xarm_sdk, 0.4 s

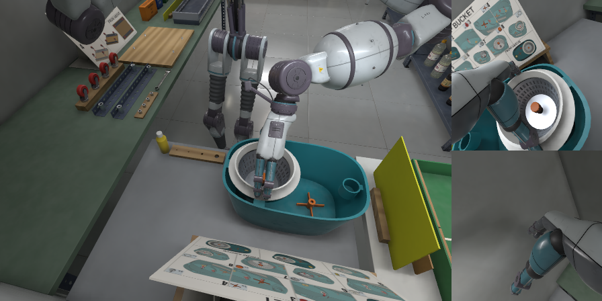R 726 -32 779, 68 60 -43, 70 -71 11, 119, tips 21 -14 152, 30 130 154, 6 130 155. L 569 327 185, -4 -1 -100, -99 -17 4, 119, tips 21 39 135, 30 -154 136, 6 -155 137. Camera 973 385 749, -57 -26 -78, -38 92 -2
right.set_servo_cartesian([726.4, -31.9, 778.9, 165.6, -63.5, 57.4])
right.set_gripper_position(850)
right.move_thumb(21.3, -13.6, 151.9)
right.move_index(29.9, 129.6, 153.6)
right.move_middle(5.8, 130.3, 154.5)
left.set_servo_cartesian([568.7, 327.3, 185.1, 177.6, -0.1, -80.4])
left.set_gripper_position(850)
left.move_thumb(21.3, 38.7, 134.5)
left.move_index(29.7, -154.5, 135.5)
left.move_middle(5.7, -155.0, 137.1)

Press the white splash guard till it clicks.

right.set_servo_cartesian([726.5, -31.8, 778.8, 165.6, -63.5, 57.4])
right.move_thumb(21.2, -13.5, 151.9)
left.set_servo_cartesian([569.1, 326.8, 173.3, 177.6, -0.1, -80.4])
left.move_thumb(21.5, 38.8, 134.6)
left.move_index(29.9, -155.0, 135.7)
left.move_middle(6.1, -155.2, 137.1)
